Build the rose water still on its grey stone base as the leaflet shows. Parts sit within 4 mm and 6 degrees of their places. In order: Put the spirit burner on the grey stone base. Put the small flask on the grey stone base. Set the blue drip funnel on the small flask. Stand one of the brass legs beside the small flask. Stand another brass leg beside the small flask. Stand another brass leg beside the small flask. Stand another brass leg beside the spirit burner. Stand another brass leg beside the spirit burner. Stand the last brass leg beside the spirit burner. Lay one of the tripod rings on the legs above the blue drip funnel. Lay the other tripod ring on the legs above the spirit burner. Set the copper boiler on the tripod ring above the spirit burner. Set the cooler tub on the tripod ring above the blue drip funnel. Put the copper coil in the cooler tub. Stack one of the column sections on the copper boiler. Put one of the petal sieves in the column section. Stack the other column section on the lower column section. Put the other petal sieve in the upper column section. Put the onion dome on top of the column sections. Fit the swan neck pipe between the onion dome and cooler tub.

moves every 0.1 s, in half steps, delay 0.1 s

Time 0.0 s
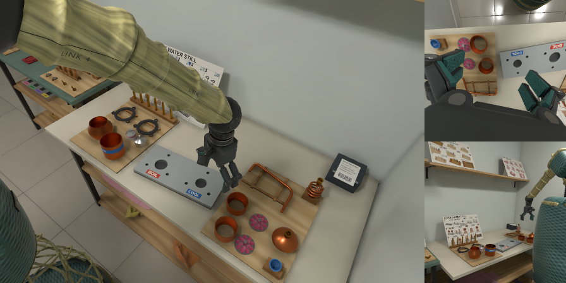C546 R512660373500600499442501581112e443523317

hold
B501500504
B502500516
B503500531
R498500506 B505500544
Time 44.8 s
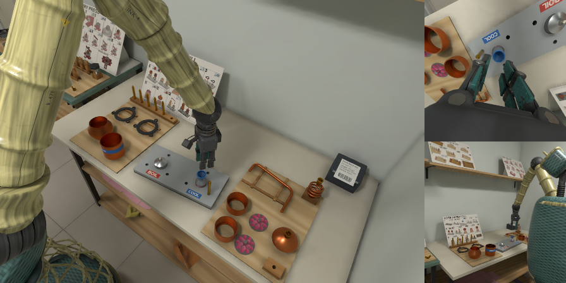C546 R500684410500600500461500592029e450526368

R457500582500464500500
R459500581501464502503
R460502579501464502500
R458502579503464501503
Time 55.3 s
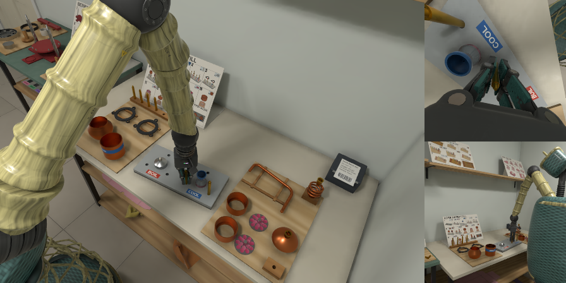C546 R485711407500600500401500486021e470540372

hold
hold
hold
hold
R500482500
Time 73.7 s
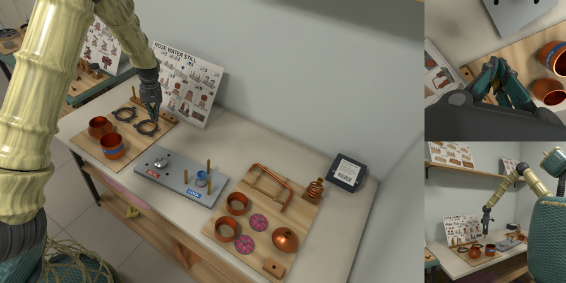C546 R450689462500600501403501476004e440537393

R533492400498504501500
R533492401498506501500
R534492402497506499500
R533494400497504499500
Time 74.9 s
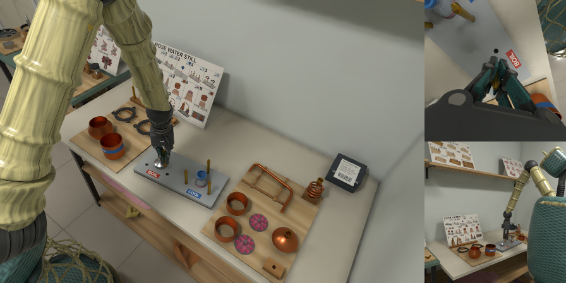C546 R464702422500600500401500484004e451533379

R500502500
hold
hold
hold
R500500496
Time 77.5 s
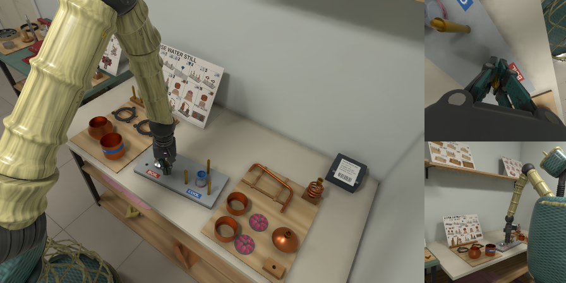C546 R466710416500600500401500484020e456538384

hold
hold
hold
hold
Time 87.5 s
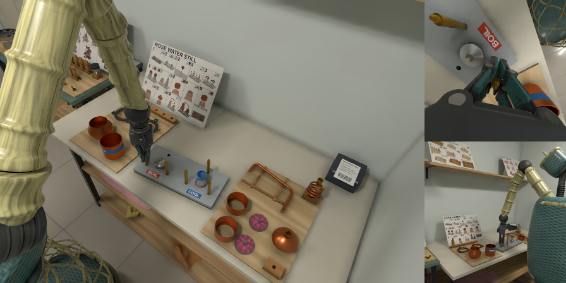C546 R444707428500600500401500490004e437536392

R500514500
R500514500
R500510500
R500506500
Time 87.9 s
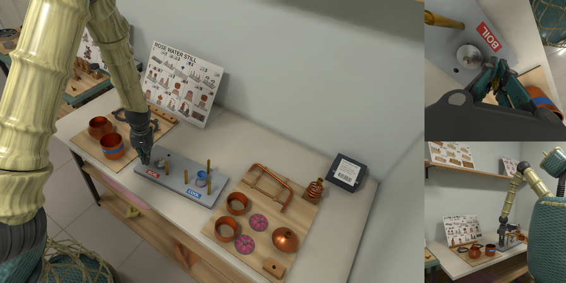C546 R444710428500600500401500490004e438538394

R500506500
hold
hold
R500500500
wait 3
R500500500500500500515
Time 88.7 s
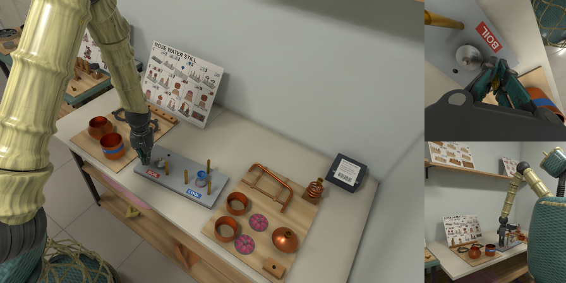C546 R444711428500600500401500490004e438538395

hold
R500502500
hold
hold
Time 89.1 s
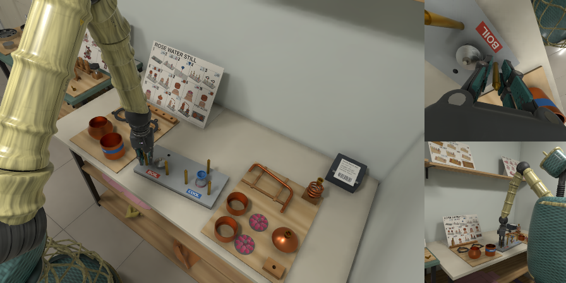C546 R444711428499600500401499490021e438539395

hold
hold
hold
hold
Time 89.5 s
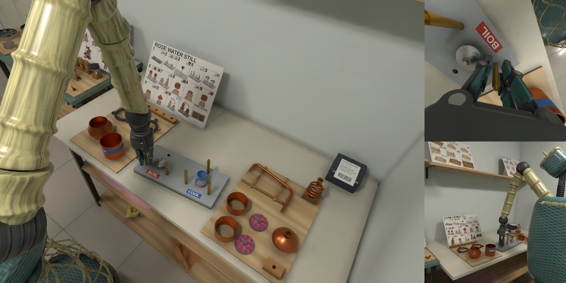C546 R444711428499600500401499490021e438538395

R500482500
R500460500
R500432500
R499412503500500500503
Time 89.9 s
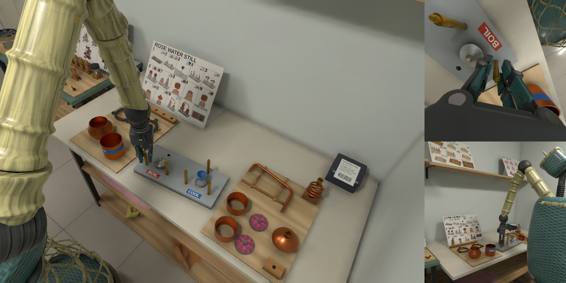C546 R444703428500600500401500490021e437532388

R495406518
R486414537500502500505
R477442567
R472474591500504500504
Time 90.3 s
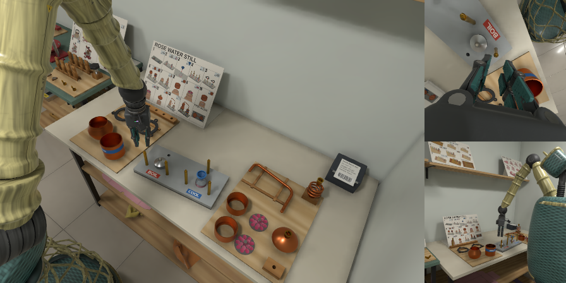C546 R441685436500600501400500491027e432524377

R469494603498504501500
R467500604500504500505
R467502599500504500500
R465502600500504500504
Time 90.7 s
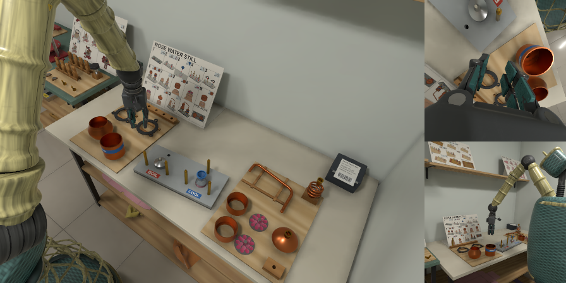C546 R434684459500600499400500494036e426530389

R468504601503504501500
R468504601503504501504
R469502599502504499500
R468500601502504499504
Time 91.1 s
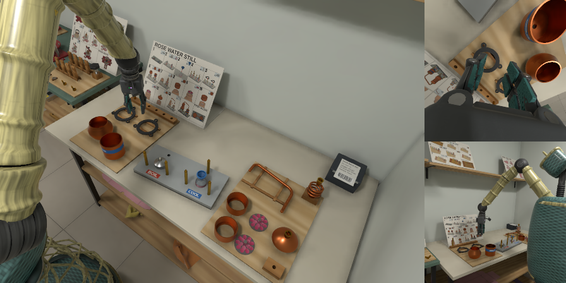C546 R426684484500600499400500497047e420538401

R465502600502504499500
R467502600503504501504
R469502599503504501500
R468502601502504499504
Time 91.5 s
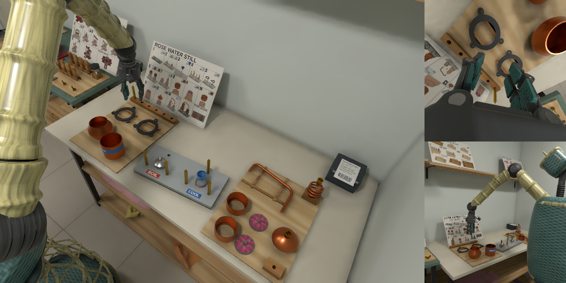C546 R420684504500600500400500500052e415549413

R467502599500504500500e500564550
R467502600502504499504e519568548
R475504594503504501500e513568545
R475506583e514570542
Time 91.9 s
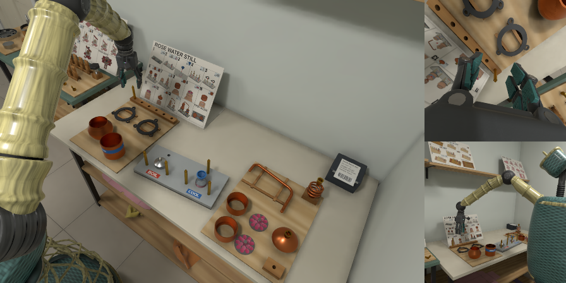C546 R412685528500600499400500503060e416564424

R478516564502502499500e511564535
R488528542
R494528520
R498520505
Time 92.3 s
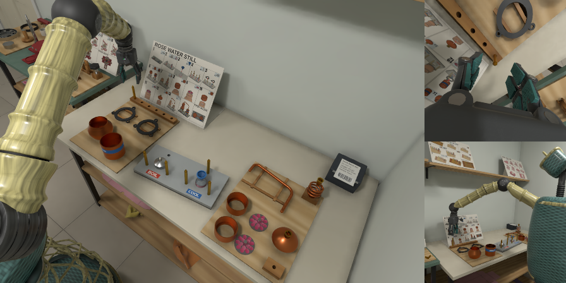C546 R410690536500600499400500504060e416576430

R500510500
hold
hold
hold
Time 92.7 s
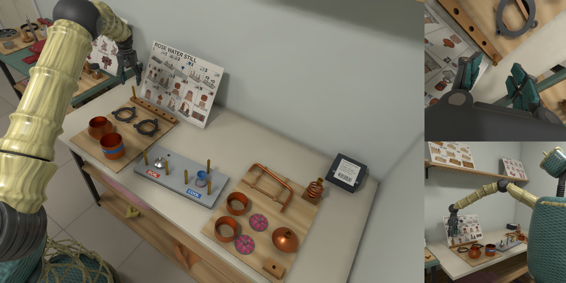C546 R409691536500600500400500504060e416577430

hold
R502516499500502500477
R502536499500502500474e513522510
R500554500e515532513
R501560502
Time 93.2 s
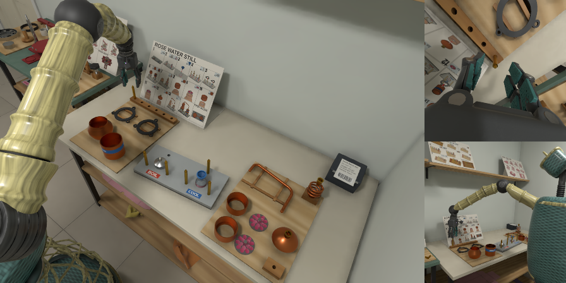C546 R410696536500600500400500505035e418581432

R500556500
R497546499
R499534498
R502522499
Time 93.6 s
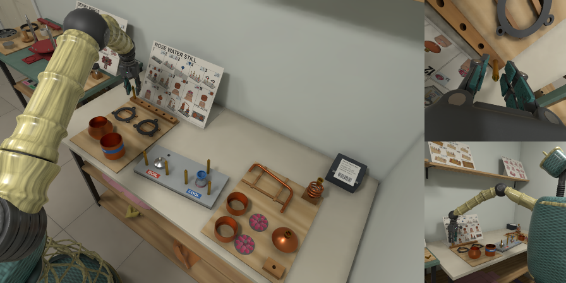C546 R410708536500600500400500505034e418587435

R500510500
hold
hold
R499498498500500500466
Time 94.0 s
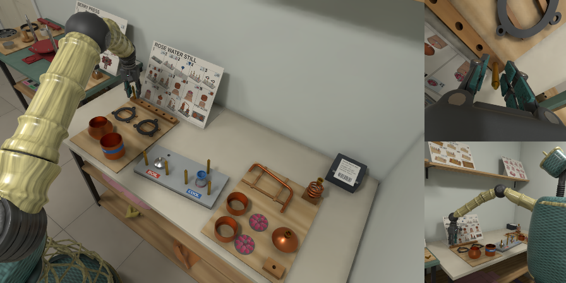C546 R410710536500600500400500505034e418588435

hold
R500500500
hold
hold
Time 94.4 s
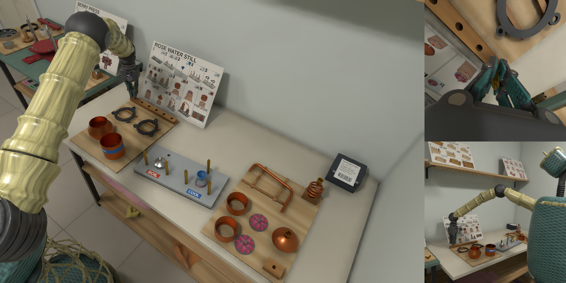C546 R410710536500600500400500505005e418588435

hold
hold
hold
R500482500
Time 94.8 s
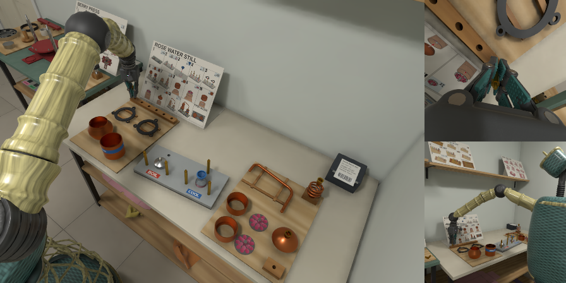C546 R410710536500600500400500505004e418588435

R501460497
R509434485
R519422468
R534440444
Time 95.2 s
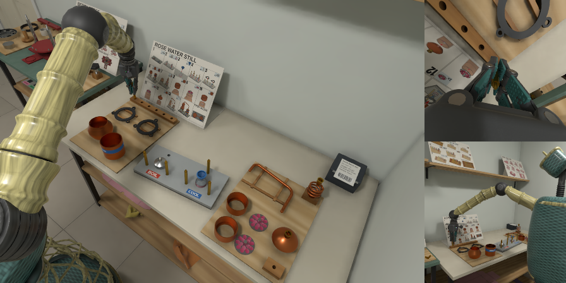C546 R411700534501600501400501505004e419577430

R546468421
R554490409
R555498406
R555500406e549448452
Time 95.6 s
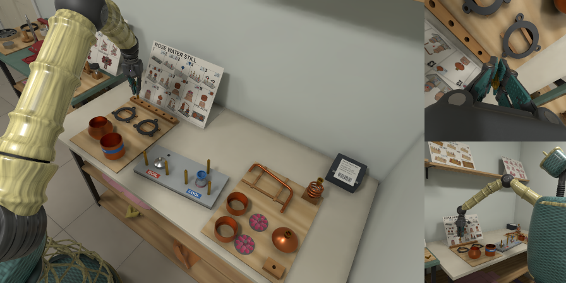C546 R423694513500600501400500505004e427562420

R555500406e548454451
R555502406e542456451
R556502408e538460453
R554500409
